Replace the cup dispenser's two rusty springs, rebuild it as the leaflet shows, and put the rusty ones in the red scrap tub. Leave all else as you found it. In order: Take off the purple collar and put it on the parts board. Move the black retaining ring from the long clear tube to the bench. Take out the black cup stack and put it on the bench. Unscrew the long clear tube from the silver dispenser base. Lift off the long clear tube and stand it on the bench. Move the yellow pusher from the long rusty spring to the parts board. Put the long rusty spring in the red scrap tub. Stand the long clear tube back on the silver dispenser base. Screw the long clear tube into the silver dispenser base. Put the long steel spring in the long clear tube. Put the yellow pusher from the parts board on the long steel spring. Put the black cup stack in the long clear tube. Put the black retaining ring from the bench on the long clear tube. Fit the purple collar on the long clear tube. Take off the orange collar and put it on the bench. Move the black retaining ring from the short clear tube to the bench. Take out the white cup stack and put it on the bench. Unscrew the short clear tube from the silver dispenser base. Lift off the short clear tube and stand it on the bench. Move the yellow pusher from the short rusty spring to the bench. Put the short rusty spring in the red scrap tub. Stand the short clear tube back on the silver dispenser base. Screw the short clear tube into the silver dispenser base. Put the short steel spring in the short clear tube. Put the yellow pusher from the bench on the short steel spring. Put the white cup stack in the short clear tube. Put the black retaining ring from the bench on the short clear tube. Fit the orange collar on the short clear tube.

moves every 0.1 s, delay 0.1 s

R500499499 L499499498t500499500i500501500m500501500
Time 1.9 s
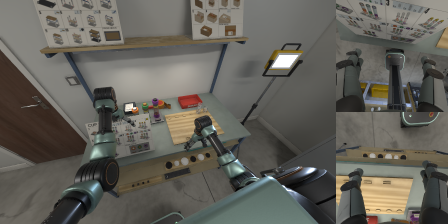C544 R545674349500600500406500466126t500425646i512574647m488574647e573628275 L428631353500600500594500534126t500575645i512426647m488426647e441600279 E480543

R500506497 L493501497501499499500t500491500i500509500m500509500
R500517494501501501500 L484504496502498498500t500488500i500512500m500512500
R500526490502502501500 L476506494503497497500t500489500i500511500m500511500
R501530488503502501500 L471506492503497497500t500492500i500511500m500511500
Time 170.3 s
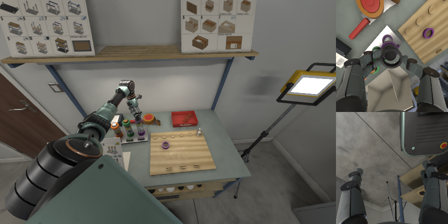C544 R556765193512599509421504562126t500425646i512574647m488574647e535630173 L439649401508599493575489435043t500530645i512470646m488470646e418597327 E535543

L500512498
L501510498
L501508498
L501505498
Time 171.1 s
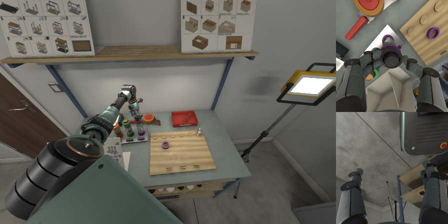C544 R556765193512599509421504562126t500425646i512574647m488574647e535630173 L439657400507600493576490435043t500530645i512471646m488470646e420600326 E535543

L499499500501500501500
L499500500502500503500
L500500499504500504500
L501500498504500504500
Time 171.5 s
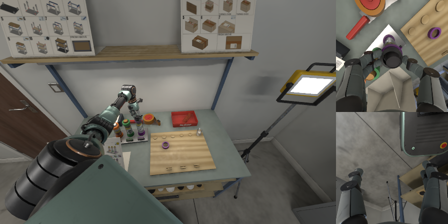C544 R556765193512599509421504562126t500425646i512574647m488574647e535630173 L439657401505600494576492435043t500531645i512471646m488470646e421600326 E535543

L501501498504500504500
L502501498503500504500
L502501498502500503500
hold
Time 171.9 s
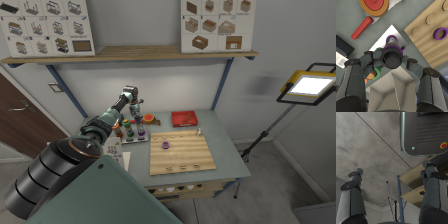C544 R556765193512599509421504562126t500425646i512574647m488574647e535630173 L439658401500600500576500435043t500531645i512471646m488470646e419602324 E535543

L501499498
hold
hold
hold
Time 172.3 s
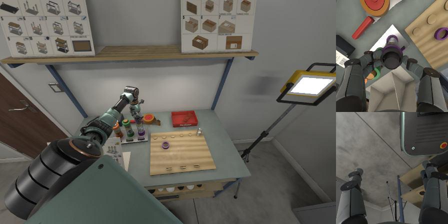C544 R556765193512599509421504562126t500425646i512574647m488574647e535630173 L439658400498600500576501435043t500531645i512471647m488470646e419602324 E535543

hold
hold
L501499498
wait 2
L501499498500501500500t500492499i500505499m500506499
L501499498500502500500t500499500i500501500m500501500
L501499498500503500500t500502500i500499500m500499500
L501497499500503500500t500503500i500498500m500498500
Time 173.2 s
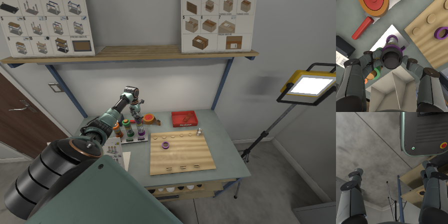C544 R556765193512599509421504562126t500425646i512574647m488574647e535630173 L439658400498600500575501434045t500531646i512470647m488469647e419602324 E535543

L500491499t500504500i500497500m500497500
L501482498t500507500i500492500m500492500
L501473498t500515500i500484500m500484500
L504468496t500522500i500478500m500478500
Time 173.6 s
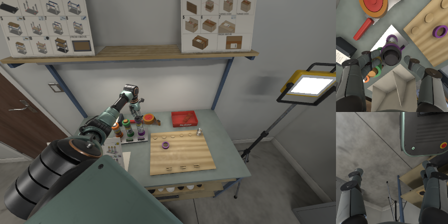C544 R556765193512599509421504562126t500425646i512574647m488574647e535630173 L440653400498600500573501432056t500537646i512464647m488463647e418601324 E535543

L515472489500499500500t500518500i500482500
L527482482500498499500
L539497476
L544511473500499500500
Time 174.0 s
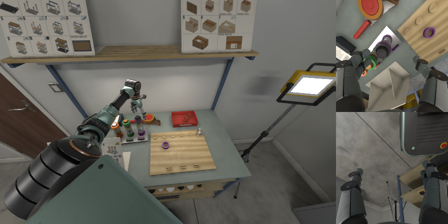C544 R556765193512599509421504562126t500425646i512574647m488574647e535630173 L448644395499600500574501433096t500557646i512444647m488444647e417600324 E535543

L546523472500499500500m500499500
L543530475
L539536477500499499500
L537540478
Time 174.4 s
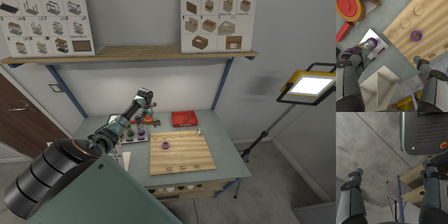C544 R556765193512599509421504562126t500425646i512574647m488574647e535630173 L466655385499600501575501434097t500558646i512444647m488443647e425611318 E535543

L535543479
L533543481500500500500
L531545482
L529546482
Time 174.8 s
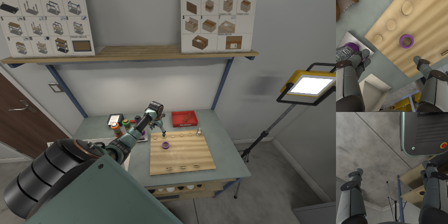C544 R556765193512599509421504562126t500425646i512574647m488574647e535630173 L481673376500600500576500435097t500558646i512444647m488443647e439622309 E535543

L526544484
L521538487
L515527491
L510517493
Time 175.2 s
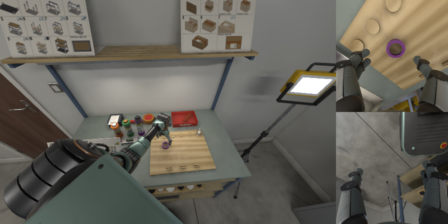C544 R556765193512599509421504562126t500425646i512574647m488574647e535630173 L491691370499600500576500435097t500558646i512444647m488443647e450627303 E535543

L505507496
hold
hold
hold
hold
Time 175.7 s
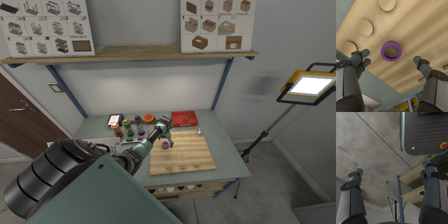C544 R556765193512599509421504562126t500425646i512574647m488574647e535630173 L493695369500600500576501435097t500558646i512444647m488443647e453628301 E535543

L498499500500499500500
hold
hold
hold
L500509499t500491500i500507500m500508500
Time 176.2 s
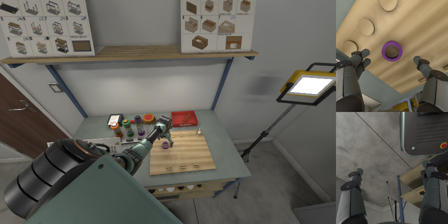C544 R556765193512599509421504562126t500425646i512574647m488574647e535630173 L492695370500600500576500435097t500558646i512444647m488443647e453628301 E535543

L500519499t500488500i500511500m500512500
L501523499t500489500i500511500m500512500
L501520499t500494500i500511500m500512500
L500514499t500496500i500511500m500512500
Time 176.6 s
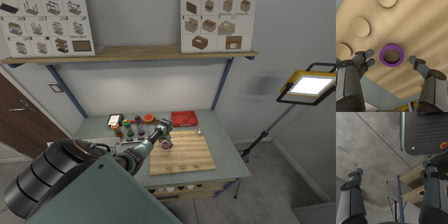C544 R556765193512599509421504562126t500425646i512574647m488574647e535630173 L493702370500600500576500435075t500546646i512454647m488455647e454627302 E535543

L499507500t500496500i500511500m500512500
Lt500494500i500512500m500512500
L500500499t500492500i500512500m500510500
Lt500488500i500506500m500505500
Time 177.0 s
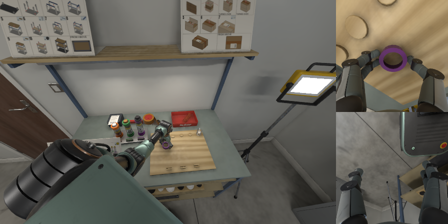C544 R556765193512599509421504562126t500425646i512574647m488574647e535630173 L493706370500600500576500435056t500541646i512467647m488469647e456627302 E535543

Lt500499500i500501500m500501500
Lt500490498i500508498m500509498
Lt500480495i500517495m500518495
L499498499t500472492i500523493m500523493
L499491499
L498482500500501499500t500472492i500523493m500524493
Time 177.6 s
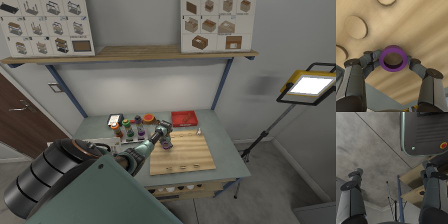C544 R556765193512599509421504562126t500425646i512574647m488574647e535630173 L493706370500600500576500435051t500538645i512470647m488470646e456627302 E535543

L493470502
L487460506499500499500
L481453510498500498500
L476451513497500497500
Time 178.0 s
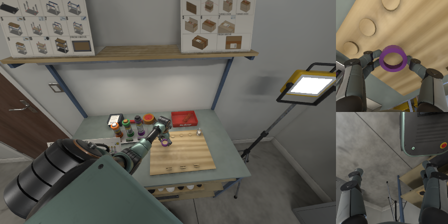C544 R556765193511599509421504562126t500425646i512574647m488574647e535630173 L490694371501600500576499435050t500538645i512470647m488470646e450627302 E535543

L472451515
L471452516498500498500
L469454517498500498500
L467455518498500498500
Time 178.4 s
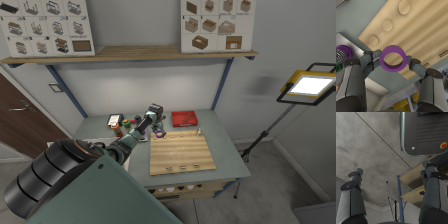C544 R556765193512599509421504562126t500425646i512574647m488574647e535630173 L479674377504600497576495435050t500538645i512470647m488470646e438621310 E535543

L465457519498500498500
L464458520498500497500
L461461521497500498500
L459465522498500498500
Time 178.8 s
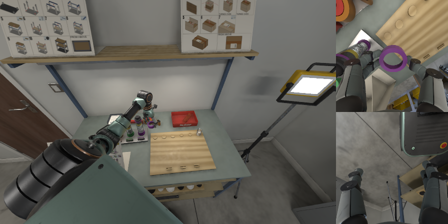C544 R556765193512599509421504562126t500425646i512574647m488574647e535630173 L465656386508600494575491435050t500538645i512470647m488470646e425610319 E535543

L457471523498500498500
L456478523498500498500
L459490521
L466502517
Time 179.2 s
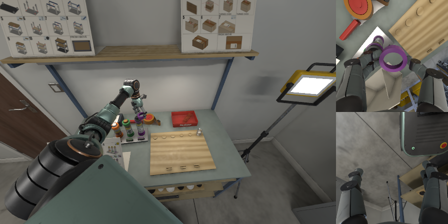C544 R556765193512599509421504562126t500425646i512574647m488574647e535630173 L447644396511599491575486435050t500538645i512470647m488470646e418598326 E535543

L480510510500500500500
L492512504
L499508500
hold
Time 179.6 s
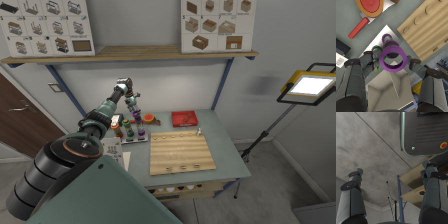C544 R556765193512599509421504562126t500425646i512574647m488574647e535630173 L437647402512599490575484436050t500538645i512470647m488470646e420595329 E535543

hold
hold
hold
hold
L501498498
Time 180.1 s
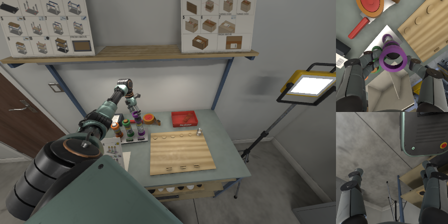C544 R556765193512599509421504562126t500425646i512574647m488574647e535630173 L437648402511599490575485436050t500538645i512470647m488470646e420595329 E535543

L502498497
hold
hold
hold
L500504499
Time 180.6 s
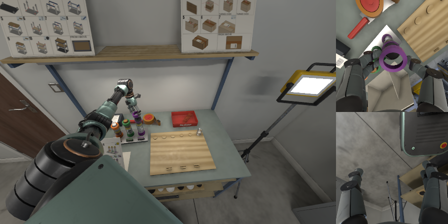C544 R556765193512599509421504562126t500425646i512574647m488574647e535630173 L438648401511599490575485436050t500538645i512470647m488470646e419595329 E535543

L499510500
L499512500
L500510499
L501507498
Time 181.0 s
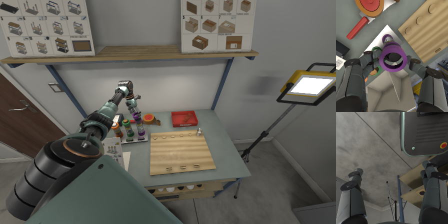C544 R556765193512599509421504562126t500425646i512574647m488574647e535630173 L437651402511599490575485436050t500538645i512470647m488470646e421596329 E535543

L501505498
L502502496
L504500495501500501500
L503499496502500503500
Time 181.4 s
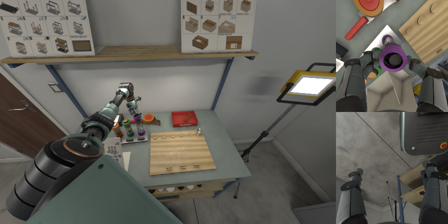C544 R556765193512599509421504562126t500425646i512574647m488574647e535630173 L438654402511599490575485436050t500538645i512470647m488470646e421597328 E535543

L502500497503500504500
L501500498503500503500
L499500499502500502500
L499500500
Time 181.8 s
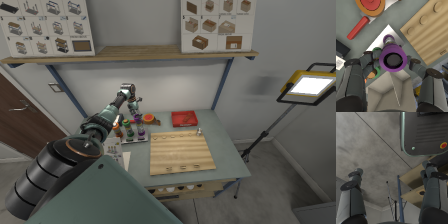C544 R556765193512599509421504562126t500425646i512574647m488574647e535630173 L438655401507600494575491435050t500538645i512470647m488470646e420599326 E535543

L499501500
L500501499
L500501499501500501500
L501500497
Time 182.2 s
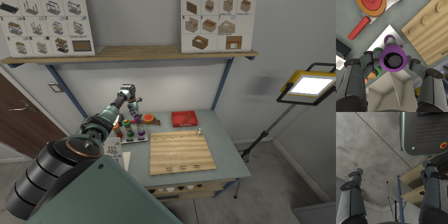C544 R556765193512599509421504562126t500425646i512574647m488574647e535630173 L438656401506600494576491435050t500538645i512471647m488470646e420599327 E535543

L502499496
L502499497501500501500
L502500497502500502500
L502500497503500503500
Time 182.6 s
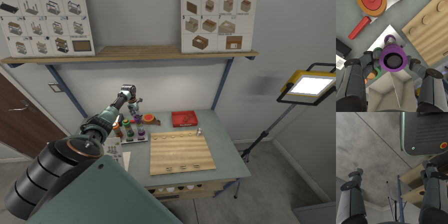C544 R556765193512599509421504562126t500425646i512574647m488574647e535630173 L438656401505600495576493435050t500538645i512471647m488470646e420600325 E535543

L502500498503500504500
L501500498503500503500
L501500499502500502500
L500500499
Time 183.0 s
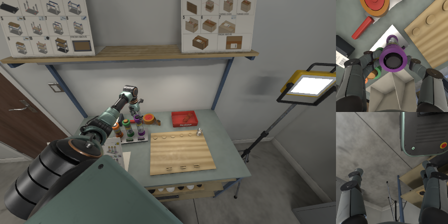C544 R556765193512599509421504562126t500425646i512574647m488574647e535630173 L439657401500600500576500435050t500538645i512471647m488470646e419601324 E535543

hold
hold
L500501499
L500503499
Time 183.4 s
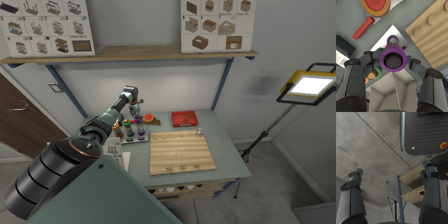C544 R556765193512599509421504562126t500425646i512574647m488574647e535630173 L438657401499600500576501435050t500538645i512471647m488470646e419602324 E535543

L501505498
L501506498
L500507498
L500509499
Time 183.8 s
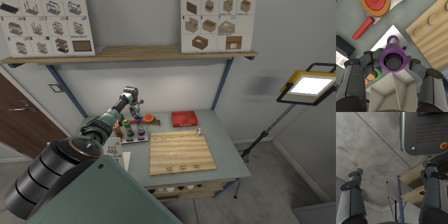C544 R556765193512599509421504562126t500425646i512574647m488574647e535630173 L438659401499600501576501435050t500538645i512471646m488470646e419602324 E535543

L500511499
L501513499
Li500522494m500522494
hold
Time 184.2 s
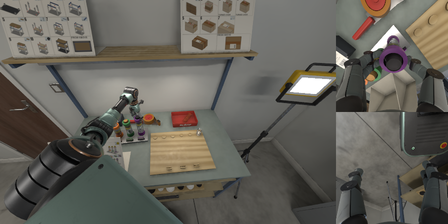C543 R556765194512599509421503562126t500425646i512574647m488574647e535631175 L438659402499600501576502435050t500538645i512471646m488471646e420602325 E535543

L500508499
L500504499
L500502499
L501499499
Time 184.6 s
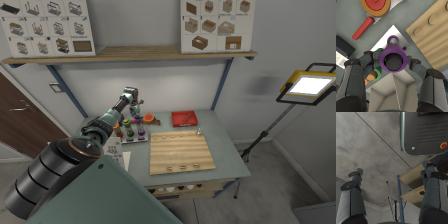C543 R556765193512599509421504562126t500425646i512574647m488574647e535630174 L438659402499600501576501435050t500538645i512471646m488471646e420602325 E535543

L501497499
L501496499
hold
hold
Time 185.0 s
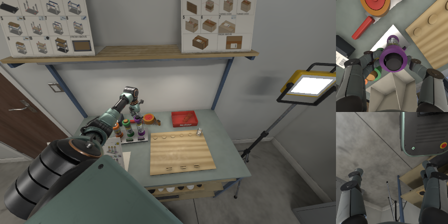C544 R556765193512599509421504562126t500425646i512574647m488574647e535630173 L439659401499600500576501435050t500538645i512471646m488470646e420602324 E535543

L501498498
hold
hold
hold
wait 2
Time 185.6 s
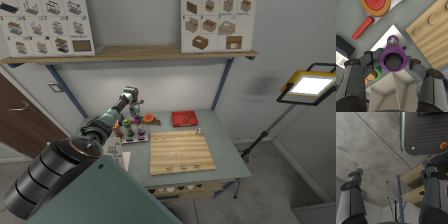C544 R556765193512599509421504562126t500425646i512574647m488574647e535630173 L438659401499600500576501435050t500538645i512471646m488470646e419602323 E535543

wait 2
L500497498500501500500t500480496i500516496m500516496
L500497499500502500500t500494499i500505499m500505499
R500500499 L500496499500503500500t500501500i500499500m500499500
L500495498500503500500t500502500i500498500m500497500
L500488498t500502500i500497500m500496500
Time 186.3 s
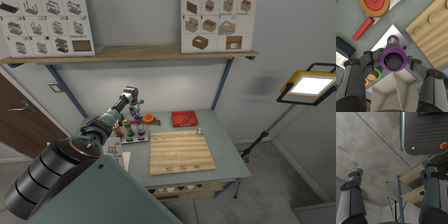C544 R556765193512599509421504562126t500425646i512574647m488574647e535630173 L438658401499600500574501433054t500540645i512469647m488469647e419602324 E535543

L500480498t500503500i500495500m500495500
L500476498t500512500i500483500m500485500
L500477497500499499500t500519500i500476500m500478500
L500486494500496497500t500515500m500480500
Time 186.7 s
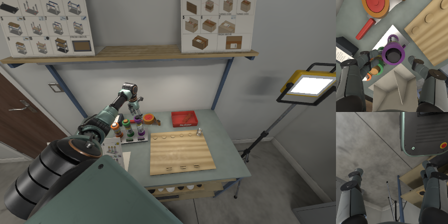C544 R556765193512599509421504562126t500425646i512574647m488574647e535630173 L438651401499600500573501432072t500548645i512459647m488459647e417600324 E535543

L500496491500494496500t500506500
L500500492500495497500
L500500496500498499500
L501499498
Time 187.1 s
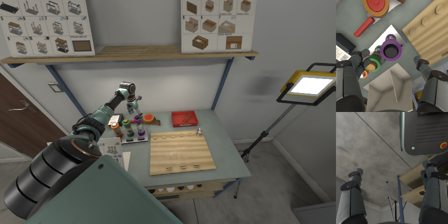C544 R556765193512599509421504562126t500425646i512574647m488574647e535630173 L438649399503600501578498437097t500558645i512444647m488443647e413598323 E535543

hold
hold
hold
B498501499
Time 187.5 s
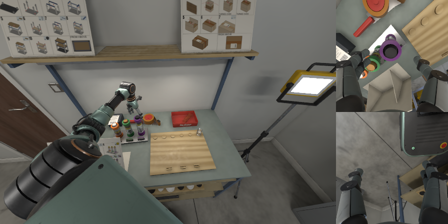C544 R556765193512599509421504562126t500425646i512574647m488574647e535630173 L438649399503600500578498437097t500558645i512444647m488443647e412598323 E535543

B494506496
B487512492
B480518488
B473524484
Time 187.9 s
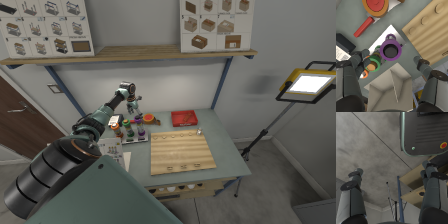C544 R555765192511599509421503562126t500425646i512574647m488574647e535630173 L438649398503600500578498437098t500558645i512444647m488443647e411598322 E535543

B467530480
B462535477
B458539474
B453543471
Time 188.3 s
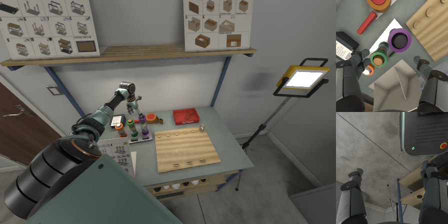C544 R556765193511599509421504562126t500425646i512574647m488574647e538630174 L438649398503600500578498437098t500558645i512444647m488443647e414598323 E535543

B451545470
B449548468
B448550467
B449548468
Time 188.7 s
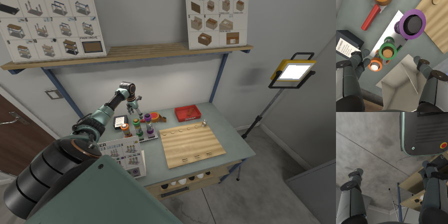C544 R556765193511599509421504562126t500425646i512574647m488574647e539630175 L438649399503600500578498437098t500558645i512444647m488443647e414598323 E535543

B448548468
B450546470
B453544471
B458539474
